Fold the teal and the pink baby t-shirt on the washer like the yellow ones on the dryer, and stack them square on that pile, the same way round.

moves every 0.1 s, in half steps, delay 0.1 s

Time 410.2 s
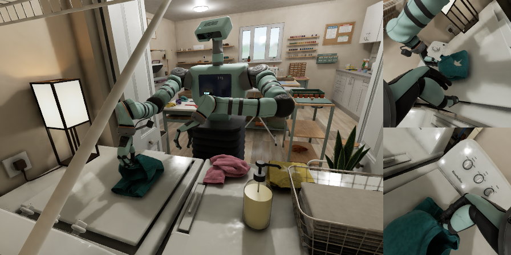C520 R439592397507597523470524408000t511529604i517537604m504537604e450555482 L487587424489598482591517537026t513480605i518441605m503441605e587550429

hold
R501498502
hold
R501496504
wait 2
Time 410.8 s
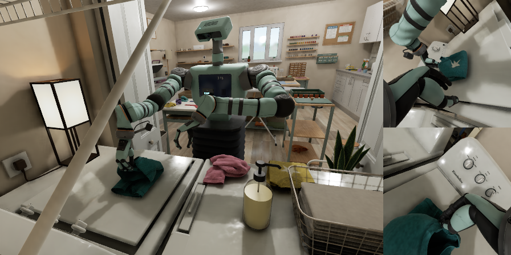C520 R439593395507597523470524408000t511529604i517537604m504537604e452551480 L487587424489598482591517537026t513480605i518441605m503441605e587550429

R502496506
hold
hold
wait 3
R500498500498500501500
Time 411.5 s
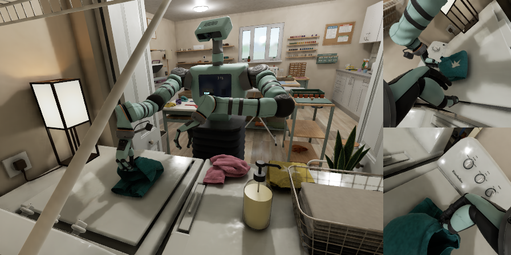C520 R439593395507597523470524408000t511529604i517537604m504537604e452552480 L487587424489598482591517537026t513480605i518441605m503441605e587550429

R498500494496500501500
R497502490493500501500
R497504487491500502500
R496506485493500503500
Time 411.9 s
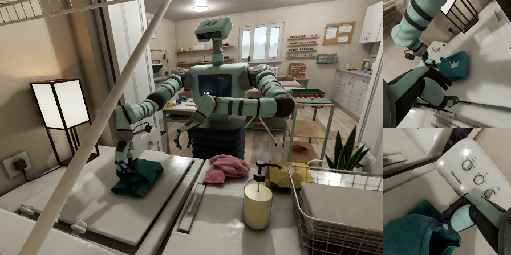C520 R438594393507598520470521407000t511529604i517537604m504537604e452550479 L487587424489598482591517537026t513480605i518441605m503441605e587550429

R496506485490498503500
R496508485488500504500
R496510488490500503500
R495508491490500503500
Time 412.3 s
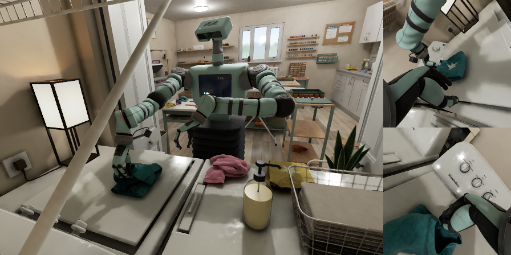C520 R437597388504599513470513406000t511529604i517537604m504537604e454548478 L487587424489598482591517537026t513480605i518441605m503441605e587550429

R497508493490500503500
R499508496491500502500
R500506497494500502500
hold
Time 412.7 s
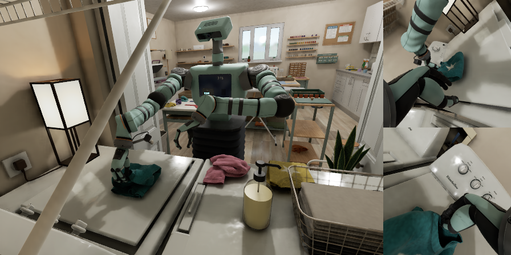C520 R436599385502600506470507405000t511529604i517537604m504537604e455548478 L487587424489598482591517537026t513480605i518441605m503441605e587550429

R503496503498500501500
R502496506
hold
hold
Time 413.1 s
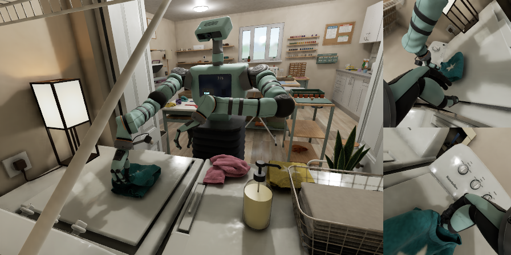C520 R436600385502600505470506405000t511529604i517537604m504537604e456547477 L487587424489598482591517537026t513480605i518441605m503441605e587550429

hold
hold
R503496507
hold
hold
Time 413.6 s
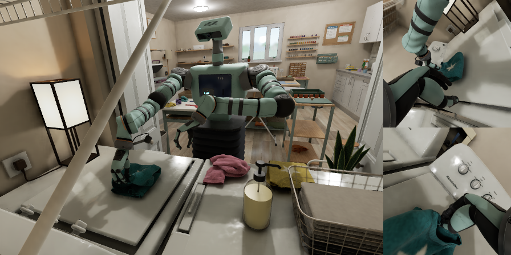C520 R436600385502600506470506405000t511529604i517537604m504537604e455548477 L487587424489598482591517537026t513480605i518441605m503441605e587550429

hold
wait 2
R502496506497500500500t504521491i498487493m500494496
R501498504496500501500t503513496i500497498m500502499
R500500503494500502500t502500500i500512502m499513501
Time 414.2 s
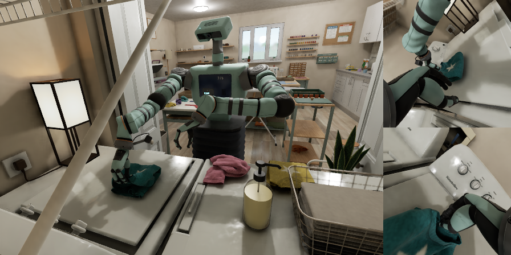C520 R436600385502600504470505405000t512529604i518537604m505538605e455549478 L487587424489598482591517537026t513480605i518441605m503441605e587550429

R501500502494500502500t501493500i500515501m498517501
R500498500494500502500t501491501i500518501m499516500
R498498501491500502500i500511500m499508500
R500498500491500502500i500505500m500503500
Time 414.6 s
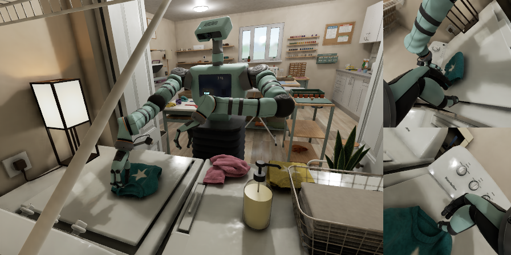C520 R435600384500600500470500405018t513524604i518554605m503555605e454552479 L487587424489598482591517537026t513480605i518441605m503441605e587550429

R500496500491500502500t500499500
R499492498490500503500
R499486498488500504500
R500480497488500504500
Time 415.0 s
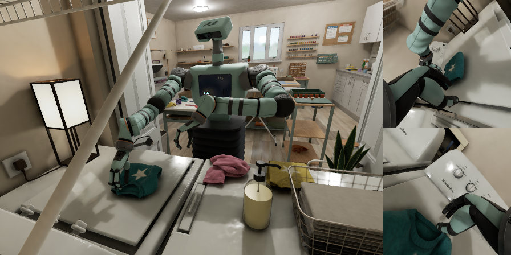C520 R435600383498600493470492405022t513522604i518557605m504556605e452555481 L487587424489598482591517537026t513480605i518441605m503441605e587550429

R500474497485500504500
R500472500488496504500
R498472507491492505500
R496472511494486505500
